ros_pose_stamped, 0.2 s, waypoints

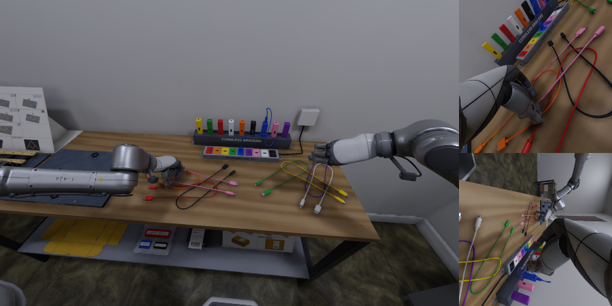R 547 -249 184, 70 25 -67, -34 94 0, 15, tips 15 29 134, 16 73 135, 7 47 80, -11 43 71. L 548 260 10, 0 0 -100, -88 48 0, 7, tips 17 -34 122, 18 -68 124, 7 -47 80, -11 -43 71. Base. Head 4 42. Camera 137 7 553, 74 5 -67, 7 -100 0
right_pose: {position: {x: 0.5469, y: -0.2487, z: 0.1843}, orientation: {x: -0.159, y: 0.900, z: 0.069, w: 0.401}}
right_gripper: {position: 0.0155}
right_thumb: {thumb_x: 0.0149, thumb_y: 0.0285, thumb_z: 0.1343}
right_index: {index_x: 0.0162, index_y: 0.0733, index_z: 0.1350}
right_middle: {middle_x: 0.0070, middle_y: 0.0471, middle_z: 0.0804}
right_ring: {ring_x: -0.0106, ring_y: 0.0432, ring_z: 0.0710}
left_pose: {position: {x: 0.5479, y: 0.2597, z: 0.0104}, orientation: {x: -0.512, y: 0.859, z: 0.001, w: 0.001}}
left_gripper: {position: 0.0075}
left_thumb: {thumb_x: 0.0170, thumb_y: -0.0339, thumb_z: 0.1220}
left_index: {index_x: 0.0181, index_y: -0.0678, index_z: 0.1240}
left_middle: {middle_x: 0.0070, middle_y: -0.0474, middle_z: 0.0805}
left_ring: {ring_x: -0.0109, ring_y: -0.0434, ring_z: 0.0713}
base: {forward: 0.0000, left: 0.0000, turn_left: 0.000}
head: {pan: 0.074, tilt: 0.737}

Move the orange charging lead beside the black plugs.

right_pose: {position: {x: 0.5470, y: -0.2491, z: 0.1845}, orientation: {x: -0.159, y: 0.900, z: 0.069, w: 0.401}}
right_gripper: {position: 0.0154}
right_thumb: {thumb_x: 0.0145, thumb_y: 0.0280, thumb_z: 0.1341}
right_index: {index_x: 0.0157, index_y: 0.0729, index_z: 0.1348}
right_middle: {middle_x: 0.0062, middle_y: 0.0471, middle_z: 0.0807}
right_ring: {ring_x: -0.0106, ring_y: 0.0430, ring_z: 0.0705}
left_pose: {position: {x: 0.5476, y: 0.2598, z: 0.0024}, orientation: {x: -0.512, y: 0.859, z: 0.000, w: 0.001}}
left_gripper: {position: 0.0072}
left_thumb: {thumb_x: 0.0164, thumb_y: -0.0338, thumb_z: 0.1220}
left_index: {index_x: 0.0179, index_y: -0.0678, index_z: 0.1240}
left_middle: {middle_x: 0.0069, middle_y: -0.0474, middle_z: 0.0806}
left_ring: {ring_x: -0.0109, ring_y: -0.0434, ring_z: 0.0714}
head: {pan: 0.073, tilt: 0.737}
